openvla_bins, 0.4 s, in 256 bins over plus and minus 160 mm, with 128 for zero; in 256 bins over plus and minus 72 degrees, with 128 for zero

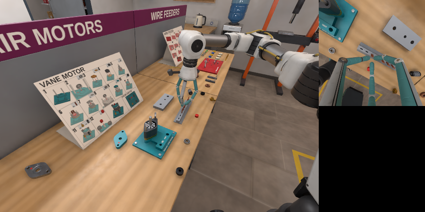R 122 -14 756, -3 79 61, 42 -54 73, 13, tips 0 -13 199, 11 7 199, -11 7 199. Base. Camera 1377, 4 -79 -61

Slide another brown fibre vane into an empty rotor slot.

127 144 139 128 128 128 20 128 128 128 128 128 128 128 128 128 128 128 128
